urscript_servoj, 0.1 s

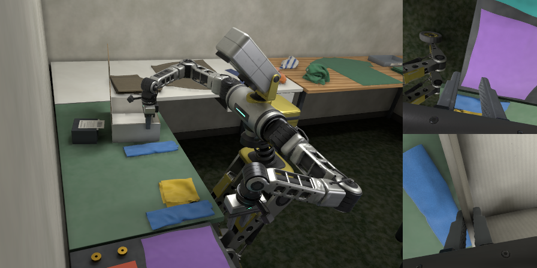R joints 90 73 -93 110 -91 88 46, 396 -341 87, 0 0 -100, -14 -99 0, 12. L joints 131 93 -118 109 -78 101 -71, 329 423 164, 0 -17 -99, 100 -1 0, 31. Torso joints 355. Base. Camera 790 1038 895, -38 -78 -50, -92 38 11
servoj([1.5778, 1.2732, -1.6215, 1.9276, -1.5811, 1.5300, 0.7957]) # right
rq_move(227) # right
servoj([2.2939, 1.6299, -2.0562, 1.9077, -1.3604, 1.7561, -1.2477]) # left
rq_move(184) # left
set_torso([0.355])
set_base([0.000, 0.000, 0.0000])

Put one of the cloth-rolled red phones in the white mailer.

rq_move(230) # right
set_base([0.000, 0.000, 0.0003])
